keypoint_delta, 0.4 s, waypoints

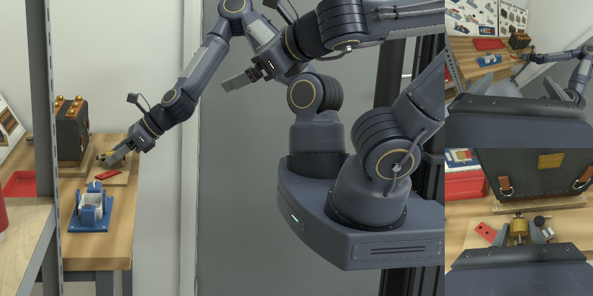R -271 519 1516, -77 64 -6, -8 0 100, 42. L 51 197 1098, -60 45 66, 53 -40 75, 110. Base. Camera 551, 1 30 95, 100 -3 0

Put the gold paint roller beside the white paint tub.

R499500500500500515502500485 L500500500500500500500500500 B500500500
